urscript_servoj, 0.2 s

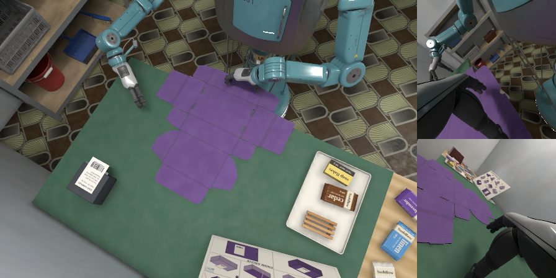R joints 24 39 -5 84 79 -68 -53, 520 -327 914, 16 18 -97, 64 73 24, 96, tips 15 -12 123, 21 106 124, 4 106 126. L joints 23 25 -46 122 50 -80 -27, 302 28 887, 0 0 -100, -5 100 0, 96, tips 15 12 123, 21 -105 124, 4 -106 125. Torso joints 358. Base. Camera 803 211 1847, -24 -21 -95, -45 89 -8
servoj([0.4265, 0.6844, -0.0830, 1.4618, 1.3748, -1.1906, -0.9276]) # right
rq_move(0) # right
set_thumb([0.015, -0.012, 0.123]) # right
set_index([0.021, 0.106, 0.124]) # right
set_middle([0.004, 0.106, 0.126]) # right
servoj([0.4002, 0.4393, -0.8091, 2.1351, 0.8737, -1.3962, -0.4724]) # left
rq_move(0) # left
set_thumb([0.015, 0.012, 0.123]) # left
set_index([0.021, -0.105, 0.124]) # left
set_middle([0.004, -0.106, 0.125]) # left
set_torso([0.358])
set_base([0.000, 0.000, 0.0000])

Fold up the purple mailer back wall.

servoj([0.4263, 0.6844, -0.0834, 1.4623, 1.3736, -1.1901, -0.9261]) # right
servoj([0.4008, 0.4395, -0.8066, 2.1316, 0.8797, -1.3954, -0.4746]) # left
set_index([0.021, -0.106, 0.124]) # left
set_base([0.000, 0.000, 0.0001])
